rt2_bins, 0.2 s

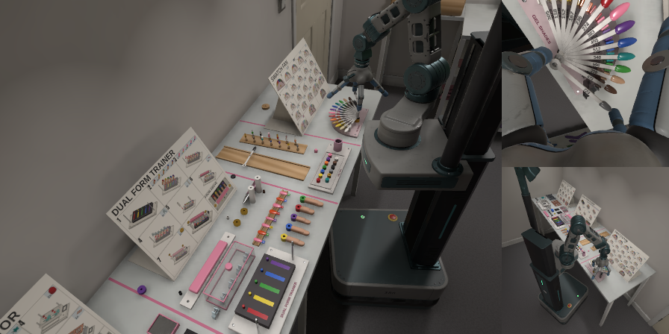R 153 -349 875, 0 0 -100, 1 -100 0, 132, tips 0 -75 157, 122 0 140, 0 76 157, -122 0 140. Base. Camera 405 1003 1721, 15 -72 -68, -99 -11 -10

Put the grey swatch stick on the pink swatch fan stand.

0 128 128 121 128 128 128 49 128 128 128 128 128 128 128 128 128 128 128 128 128 128 128
